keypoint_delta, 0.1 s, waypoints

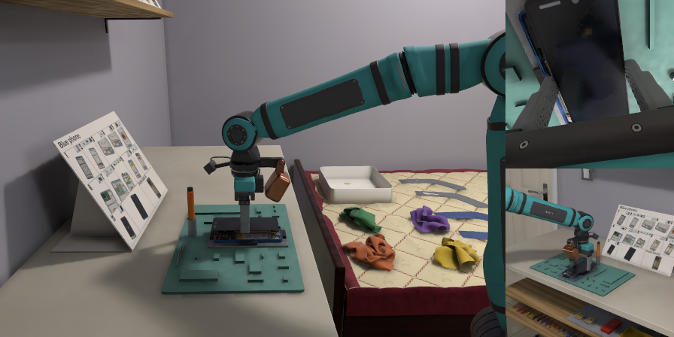R -23 426 985, 0 100 0, -1 0 100, 75. Base. Camera 1274, 0 29 96, 100 1 0

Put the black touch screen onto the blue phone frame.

R507502484501500505500500496 B500500500
